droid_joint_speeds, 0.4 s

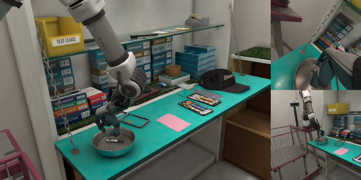R joints 122 40 8 115 32 53 -150, 169 -522 62, 1 -1 -100, 99 17 1, 14, tips 17 26 107, 18 65 108, 6 45 65, -10 42 58. Camera -432 -179 489, 73 -58 -37, -63 -77 -5

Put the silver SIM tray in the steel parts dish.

[-0.01, 0.16, 0.01, 0.01, 0.02, -0.17, -0.07, 1.00, 0.000, 0.000, 0.000, 0.000, 0.000, 0.000, 0.000, 0.000, 0.000, 0.000, 0.000, 0.000]
